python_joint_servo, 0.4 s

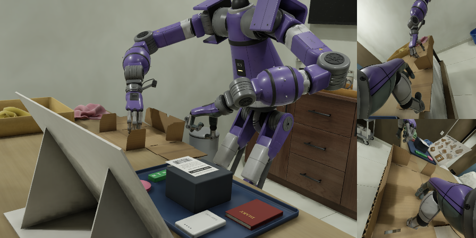R joints 87 42 -95 94 74 -33 -9, 488 -73 17, 1 0 -100, 48 88 1, 65, tips 15 6 124, 21 87 125, 4 85 125, -12 88 122. L joints 38 66 -36 105 103 -43 -58, 422 221 58, 9 -20 -97, -42 88 -22, 26, tips 16 -18 106, 16 -75 107, 7 -43 74, -10 -40 66. Torso joints 460. Base. Camera 1156 1148 417, -56 -79 -25, -82 57 4
right.servo_j([1.523, 0.739, -1.651, 1.647, 1.292, -0.581, -0.149])
right.gripper.move(0.065)
right.move_thumb(0.015, 0.006, 0.124)
right.move_index(0.021, 0.087, 0.125)
right.move_middle(0.004, 0.085, 0.125)
right.move_ring(-0.012, 0.088, 0.122)
left.servo_j([0.665, 1.145, -0.632, 1.828, 1.805, -0.757, -1.012])
left.gripper.move(0.026)
left.move_thumb(0.016, -0.018, 0.106)
left.move_index(0.016, -0.075, 0.107)
left.move_middle(0.007, -0.043, 0.074)
left.move_ring(-0.010, -0.040, 0.066)
torso.move(0.460)
base.move(0.000, 0.000, 0.000)

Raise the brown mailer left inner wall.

right.servo_j([1.512, 0.735, -1.658, 1.630, 1.294, -0.573, -0.161])
right.gripper.move(0.064)
right.move_thumb(0.015, 0.008, 0.124)
right.move_index(0.021, 0.085, 0.125)
right.move_middle(0.004, 0.087, 0.125)
left.servo_j([0.509, 1.035, -0.447, 1.550, 2.192, -0.888, -1.549])
left.move_thumb(0.016, -0.019, 0.106)
